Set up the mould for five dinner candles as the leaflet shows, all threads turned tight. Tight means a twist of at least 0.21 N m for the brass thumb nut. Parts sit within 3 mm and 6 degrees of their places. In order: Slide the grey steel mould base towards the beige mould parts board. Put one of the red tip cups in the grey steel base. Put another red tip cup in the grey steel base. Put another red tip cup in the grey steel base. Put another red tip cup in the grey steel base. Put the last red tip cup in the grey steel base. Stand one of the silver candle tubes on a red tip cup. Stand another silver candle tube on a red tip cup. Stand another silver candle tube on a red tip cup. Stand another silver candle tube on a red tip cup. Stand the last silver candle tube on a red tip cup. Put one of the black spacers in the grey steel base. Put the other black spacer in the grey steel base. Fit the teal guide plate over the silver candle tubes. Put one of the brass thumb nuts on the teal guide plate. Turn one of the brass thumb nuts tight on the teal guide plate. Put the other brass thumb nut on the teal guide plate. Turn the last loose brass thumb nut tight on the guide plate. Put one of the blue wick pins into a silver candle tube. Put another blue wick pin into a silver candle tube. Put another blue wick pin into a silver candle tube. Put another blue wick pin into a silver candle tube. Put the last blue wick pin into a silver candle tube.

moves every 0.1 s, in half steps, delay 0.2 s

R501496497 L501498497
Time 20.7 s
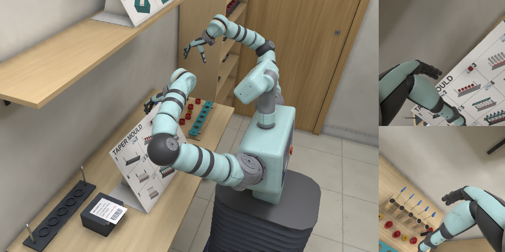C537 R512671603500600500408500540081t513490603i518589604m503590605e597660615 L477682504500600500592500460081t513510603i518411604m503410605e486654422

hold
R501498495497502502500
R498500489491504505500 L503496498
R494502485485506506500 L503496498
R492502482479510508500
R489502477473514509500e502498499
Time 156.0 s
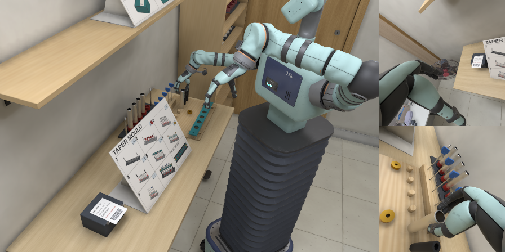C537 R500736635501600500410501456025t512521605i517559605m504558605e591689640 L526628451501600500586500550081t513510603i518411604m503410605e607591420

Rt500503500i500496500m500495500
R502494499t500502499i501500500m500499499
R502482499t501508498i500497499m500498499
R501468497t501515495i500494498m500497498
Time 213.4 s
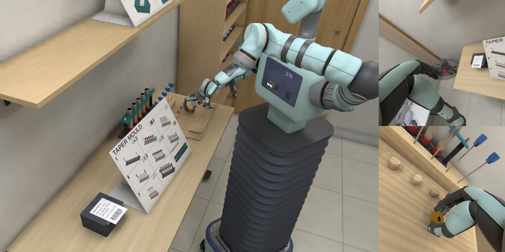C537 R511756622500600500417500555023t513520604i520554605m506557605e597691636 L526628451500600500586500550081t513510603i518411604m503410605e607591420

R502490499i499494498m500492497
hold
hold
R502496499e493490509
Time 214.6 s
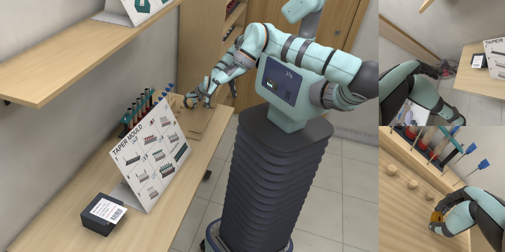C537 R511753622500600501416499555021t513522604i520554605m506557605e572666654 L526628451500600500586500550081t513510603i518411604m503410605e607591420

Re412442496
Re418450488
R502496499e425456483
Re434468478
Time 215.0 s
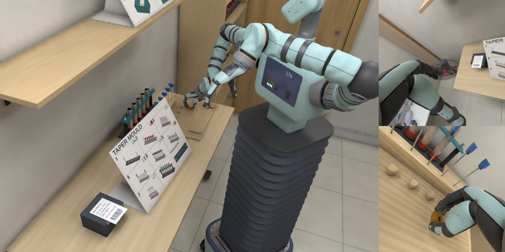C537 R511753622500600501416499555021t513522604i520554605m506557605e552654653 L526628451500600500586500550081t513510603i518411604m503410605e607591420

Re444472480
Re454478481
R503496501
hold
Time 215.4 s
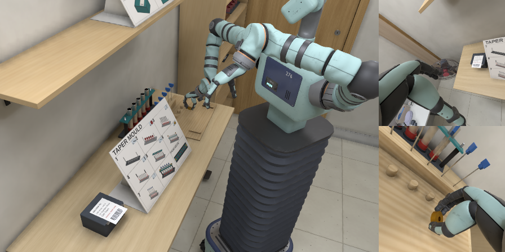C537 R510753622499600500417499555021t513522604i520554605m506557605e540648648 L526628451501600500586500550081t513510603i518411604m503410605e607591420

hold
hold
hold
R500474496500494500500
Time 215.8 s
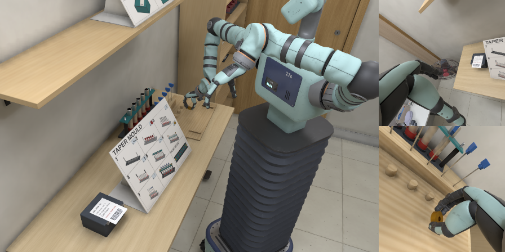C537 R511753622500600500417500555021t513522604i520554605m506557605e539647648 L526628451501600500586500550081t513510603i518411604m503410605e607591420

R495448491500488500500
R483430482502484499500
R468420470502478499500
R455420459499474498500
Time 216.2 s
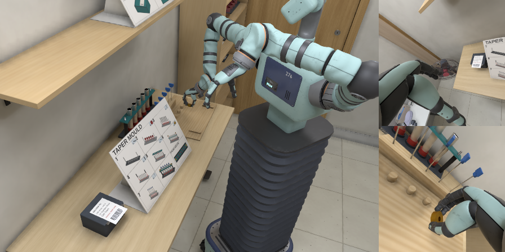C537 R508744620500600501412500548021t513522604i520554605m506557605e537637647 L526628451501600500586500550081t513510603i518411604m503410605e608591420

R445426453499472498500
R440432449500468500500
R436436447500468500500
R431442445500468500500
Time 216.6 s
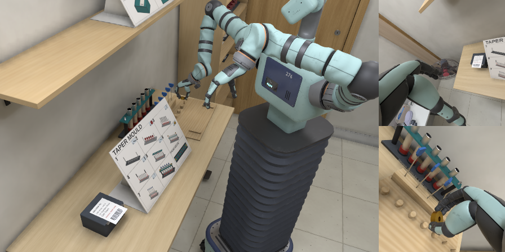C537 R495726609501600501403501525021t513522604i520554605m506557605e534622642 L526628450501600500586499550081t513510603i518411604m503410605e607591420

R428450445500466500500
R427456443500466500500
R424460442500466500500
R422466442500466500500
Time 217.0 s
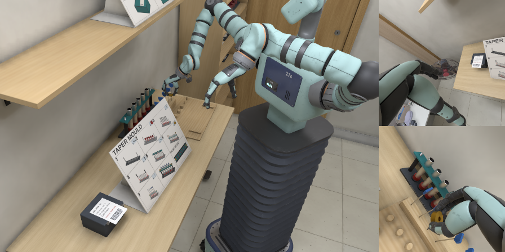C537 R478716596502600502400502500021t513522604i520554605m506557605e533621640 L526628450501600500586500550081t513510603i518411604m503410605e607591420

R419472441501466502500
R420478443501466502500e466568490
R418486444501466502500e455568475
R415496443501468502500
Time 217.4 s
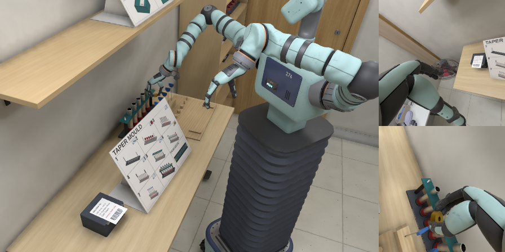C537 R462711585502600502403502477021t513522604i520554605m506557605e527634640 L525628451501600500586500550081t513510603i518411604m503410605e607591420

R417506445501470502500
R421524449501470502500
R424540454501472502500
R438556465502474503500
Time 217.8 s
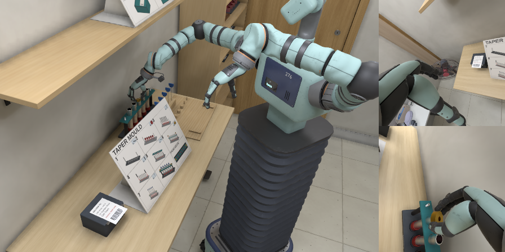C537 R442713572501600503411503455021t513522604i520554605m506557605e516650630 L525628450500600500586500550081t513510603i518411604m503410605e608591420

R455566475502478503500
R477560488503488501500
R494546497503496501500
R503526501
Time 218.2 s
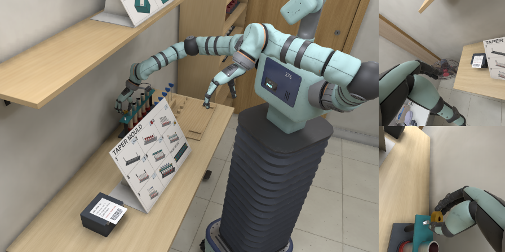C537 R431726566501600503419503441021t513522604i520554605m506557605e509663617 L525628450501600500586499550081t513510603i518411604m503410605e608591420

Ri499495499m499491497
hold
hold
R505500501507500505500
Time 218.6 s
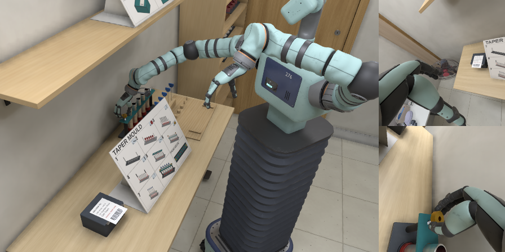C537 R431730566500600504419502441021t513522604i520555605m505557605e509665615 L526628450500600500586500550081t513510603i518411604m503410605e608591420

R506500503513500511500
R506504503510500508500
R505508501
R504508500
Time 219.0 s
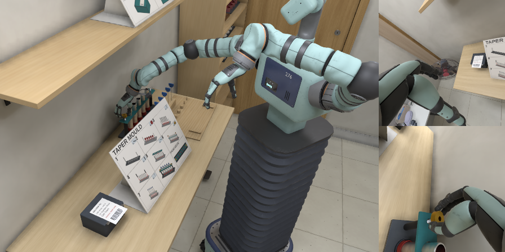C537 R431731566495599510419502441021t513522604i520554605m505557605e509665616 L526628450501600500586499550081t513510603i518411604m503410605e608591420

R502506499
R502506499
R503506501t499513497
R503504501
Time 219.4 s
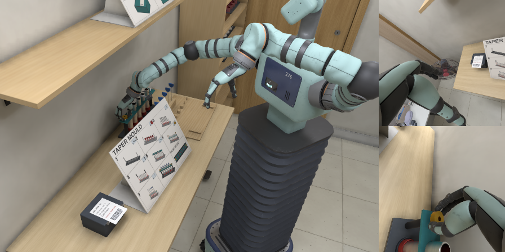C537 R431733566495599510419502441021t514521604i520554605m505556605e510666616 L526628450500600500586500550081t513510603i518411604m503410605e608591420

R501504502
R501504502
hold
hold
R501506502501544497500t499524492i499491497m500489495e505522488
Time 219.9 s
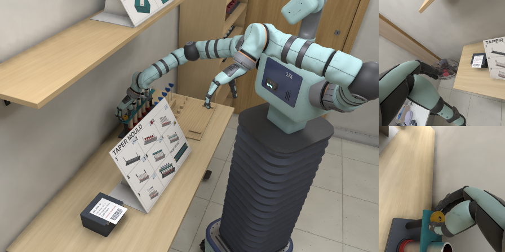C537 R431733566495599510419502441021t514521604i520554605m505555604e509667615 L526628450500600500586500550081t513510603i518411604m503410605e608591420

R498506501501588497500t501536484i498485494m499483492
R498502504503604501500t503538481i498483494m499481491
R496502505502608503500t504538481m499480491
R495502507501610502500m501479490
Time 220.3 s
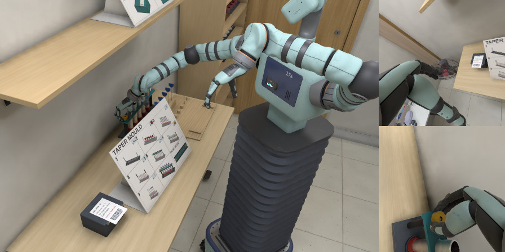C537 R431733566502599511401503489018t512523604i520551604m503556604e509671610 L526628450500600500586500551081t513510603i518411604m503410605e608591420

R497502511503610501500i497487494
R498502513503610501500t500533483m506479490
R500502512503604501500t499528488i497490496m503481491
R503502510503568501500t499512496i499497499m501492497
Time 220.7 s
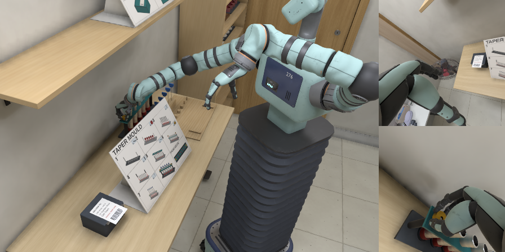C537 R430734566509599506426503567015t516525604i521549604m502556605e505676590 L526628450500600500586499551081t513510603i518411604m503410605e608591420

R507500508503526501500t500500499i500501501m499500500
Rt500499500i500502500m500501500
R507500508500498500500t500499500i500502500m499502500
R509500507495468507500t499499500i500502500m500502500
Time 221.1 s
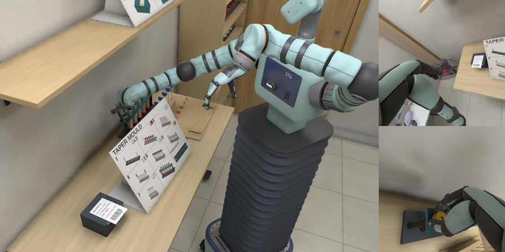C537 R430734566510599504449502586018t517523603i522551605m500557605e503675580 L526628450501600500586499550081t513510603i518411604m503410605e608591420

R510498506491432517500t498496500i500506500m500505500e528520623
R512496505490410515500t496496500i500509500m503504500e530500631
R512498505494400506500t494496500i499508500m503502500e526482608
R507496500496394500500t495497501i499504501m504500501e522470585
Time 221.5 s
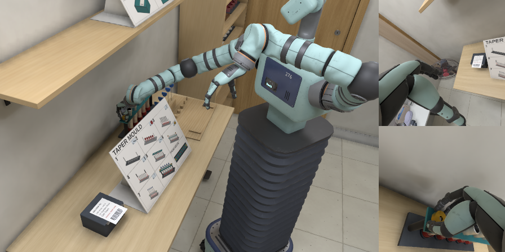C537 R431734567501600502417500556027t516519604i522556604m500561605e508677600 L526628450501600500586499550081t513510603i518411604m503410605e608591420

R503496498497390499500t498499501i499501501
R503496498499394498500t500501500m502499500
R503498498499402498500m502500500e497466523
R502494499498414501500t501504500i499497500m501497500
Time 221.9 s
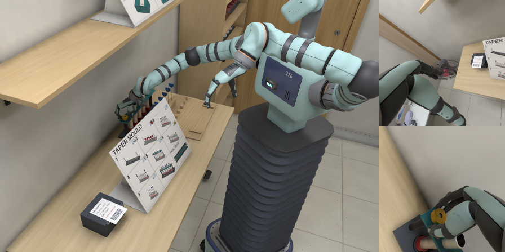C537 R432735567501600501402501479032t512517605i521561605m504561606e511670615 L526628451501600500586500550081t513510603i518411604m503410605e608591420

R501492502497446502500t500505500i500495500m501495500
R501492502497480502500t500504500m500495500
Rt500504499i500497499m500497499
R504496500500504500500t502519494i498491497m500491496
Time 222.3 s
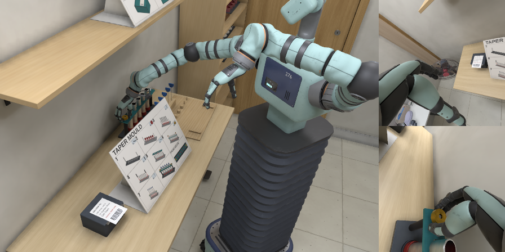C537 R431734567500600500420500440024t513520605i520557606m505558606e510668616 L525628451501600500586499550081t513510603i518411604m503410605e608591420

R504498500502534499500t503532487i498485495m499485493
R503498498502568499500t504533485i498483494m499483492e503508498
R503496498500588500500t504532485i497482494m499483492
R501492497499600503500t504530487i497483494m500484493
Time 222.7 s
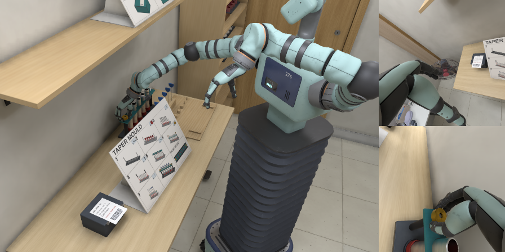C537 R432735567501600501407501463019t512524604i521556605m505556605e511668616 L526628450501600500586500550081t513510603i518411604m503410605e608591420

R499492498500608504500t504525490i497486496m500486495
R498492501502610503500t504522492i498488496m500488495
R500492500501610502500t504517495i498491498m500491497
R500492500501610502500t503509498i498495499m500495498
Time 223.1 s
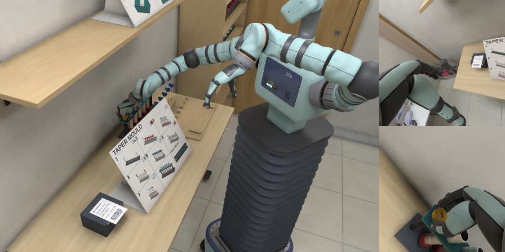C537 R431735567501600500409501541019t512523604i521555605m505556605e509675605 L526628450501600500586499551081t513510603i518411604m503410605e608591420

R503492501503588501500t501505499i499498499m500497499
R504494500503544501500t500502500i500500499m500499500
R503494501503492501500t500501500i501500500m500501500
R504494502500436500500t500500499i500501500
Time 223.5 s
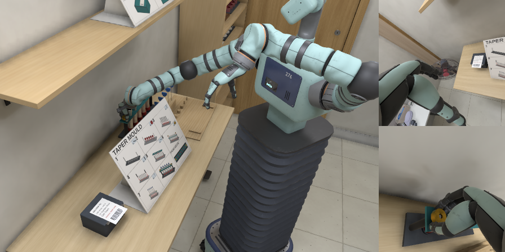C537 R431734567500600500449500586023t511521604i521556605m505557606e506678588 L525628450501600500586499550081t513510603i518411604m503410605e608591420

R505496501499402498500t500500499i500502500m500502499e518484598
R505498501499392498500t500499499i500503500m500502499
R503498501499390498500t500497500i500504500m500504500
R504498500497390499500t500497500m500502500
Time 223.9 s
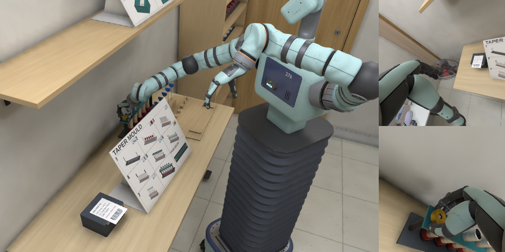C537 R431734567500600501408500539026t512520604i521558605m505559605e509675606 L526628451500600500586500550081t513510603i518411604m503410605e608591420

R504498500497394499500i500501500
R503496498498402501500e495460524
R502494499498414501500t501502500i499498500m501498500
R499492503498446501500t501504500i499495500m501495500
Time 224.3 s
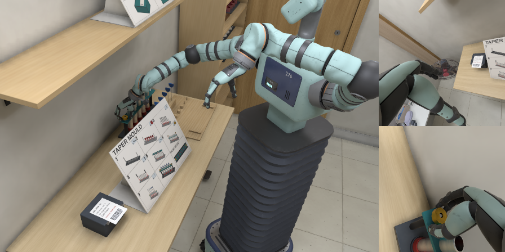C537 R432735567501600501408501461031t512517604i521561605m505561605e510668616 L526628451501600500586499550081t513510603i518411604m503410605e608591420

R500494500497480502500
Rt501503501m500496500
R504496500t501504500
Rt502519494i499491497m499491496
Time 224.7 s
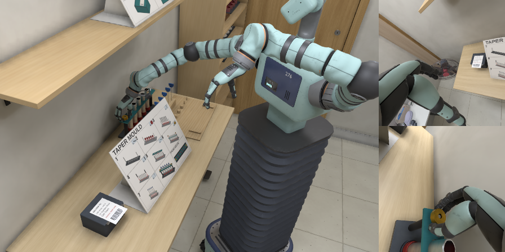C537 R431734567500600500420500440025t512520604i520557605m505557605e510667615 L525628450501600500586499550081t513510603i518411604m503410605e608591420

Rt504532486i498484494m499484492
Rt504533485i497483494m499483492
Rt503531486i497482494m500483493
R503494498t503529488i497483495m500484494
Rt502526490i498485496m500486495
R505494497t502522492i498488496m500488495
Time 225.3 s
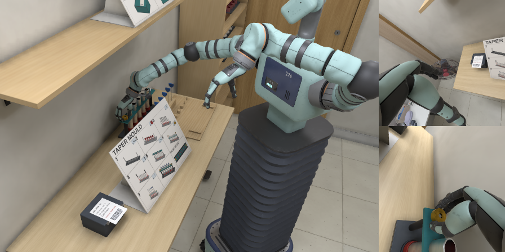C537 R431734567500600500420500440020t513523604i520556605m505556605e510667616 L526628451501600500586500550081t513510603i518411604m503410605e608591420

Rt501517495i499491497m500491497
Rt500511497i499493498m501494498
Rt500508498i500495499m501495498
R506494499500516500500t500505499i500497499m501497499
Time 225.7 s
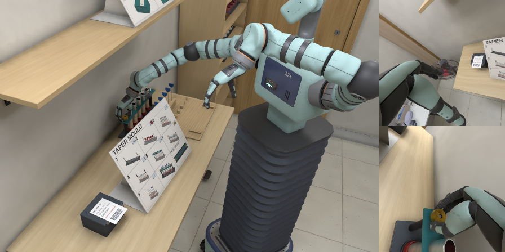C537 R431734567500600500420500440021t512522604i520556605m505556605e510667616 L525628451501600500586499550081t513510603i518411604m503410605e608591420

R507494496501548497500e504508500
R505494497501574497500t501507498i499496499m500494498e508534490
R503492498500592500500t503512497i498494498m499491497
R503494498501604502500t504517495i498491497m499488495
